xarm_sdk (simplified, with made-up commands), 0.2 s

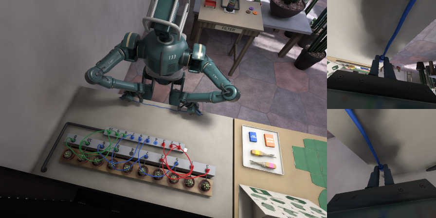R 246 -257 833, -1 -68 -73, 100 -4 3, 13. L 260 317 835, 2 67 -74, -100 1 -2, 13. Base. Camera 897 107 1919, -49 -4 -87, -18 98 6
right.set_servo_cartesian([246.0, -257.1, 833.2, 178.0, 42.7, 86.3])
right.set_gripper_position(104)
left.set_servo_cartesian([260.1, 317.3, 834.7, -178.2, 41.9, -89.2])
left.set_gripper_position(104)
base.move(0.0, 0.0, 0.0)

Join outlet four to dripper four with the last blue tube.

right.set_servo_cartesian([264.7, -256.4, 862.6, 176.1, 35.0, 83.3])
right.set_gripper_position(0)
left.set_servo_cartesian([279.0, 311.4, 863.9, -176.3, 34.2, -86.2])
left.set_gripper_position(0)
base.move(-0.1, 0.1, 0.0)
